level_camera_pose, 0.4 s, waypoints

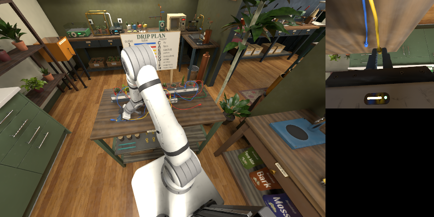R -325 657 464, -70 70 -13, 20 3 -98, 11. Base. Head -26 49. Camera 719, 0 75 66, 100 0 0
R419664366430570487520503402011 B500500500 E500500

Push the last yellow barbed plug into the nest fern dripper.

R434633379458591495533510406000
